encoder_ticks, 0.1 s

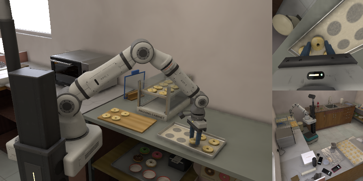R joints 64 50 86 0 45 -12, 327 -553 39, 0 1 -100, 79 61 1, 48. Torso joints 509. Base. Camera -822 -640 719, 88 32 -35, 34 -94 2
2780,2613,3023,2052,2562,1907,48,509,0,0,2048

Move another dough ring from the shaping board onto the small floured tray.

2780,2615,3024,2051,2559,1907,47,509,0,0,2048
